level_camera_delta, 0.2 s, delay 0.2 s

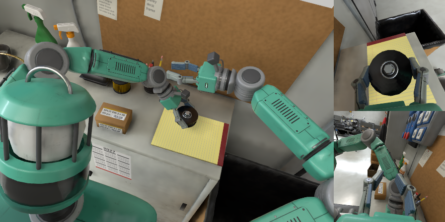R 69 486 524, -93 17 33, 33 2 94, 31. L 163 751 553, 68 69 -24, -33 0 -94, 86. Base. Camera 1863, 8 79 61, 99 -11 0

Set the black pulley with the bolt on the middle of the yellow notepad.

R499500499 L531557491500500500486 B500500500
